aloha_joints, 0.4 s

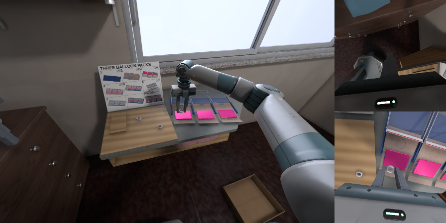R joints 82 30 -77 82 -98 98 51, 695 -190 73, 0 0 -100, -2 -100 0, 33. L joints 96 76 -74 115 -80 108 -50, 469 468 212, 0 0 -100, 100 0 0, 0. Torso joints 584. Base. Head -9 40. Camera 139 -12 558, 75 -12 -65, -16 -99 0
[1.670, 1.332, -1.298, 2.003, -1.392, 1.888, -0.870, 0.00, 1.428, 0.532, -1.338, 1.435, -1.716, 1.705, 0.895, 0.26, 0.584, 0.000, 0.000, 0.000, -0.161, 0.706]

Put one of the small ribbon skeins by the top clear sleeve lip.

[1.669, 1.333, -1.299, 2.002, -1.393, 1.888, -0.871, 0.00, 1.431, 0.677, -1.327, 1.337, -1.715, 1.696, 0.689, 0.19, 0.584, 0.000, 0.000, 0.000, -0.161, 0.706]
